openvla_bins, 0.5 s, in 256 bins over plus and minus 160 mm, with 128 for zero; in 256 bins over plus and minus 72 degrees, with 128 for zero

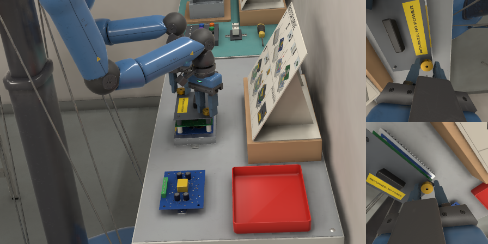R 75 -37 1856, 9 87 49, 75 26 -60, 36. L -6 -108 1995, 9 87 49, -92 -12 38, 36. Base. Camera 987, -9 -87 -49

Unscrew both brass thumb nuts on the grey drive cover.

128 128 128 137 217 178 0 128 128 128 137 217 178 0 128 128 128
